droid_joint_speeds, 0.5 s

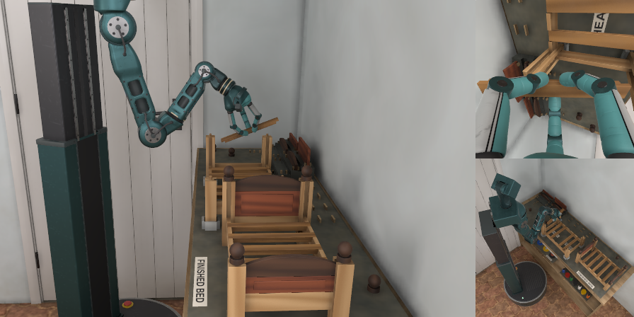R joints -33 9 136 -22 -89 -143, 444 199 225, 31 28 -91, -95 18 -27, 25, tips 0 -18 150, 14 8 151, -23 14 153. Torso joints 770. Base. Camera 863 -1206 580, -30 91 -30, 95 32 2

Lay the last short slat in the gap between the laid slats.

[0.61, -0.04, -0.21, 0.30, 0.05, -0.61, 0.93, 0.000, 0.000, 0.000, 0.000, 0.000, 0.000, 0.000, 0.000, 0.000, 0.000, 0.000, 0.000, 0.000]
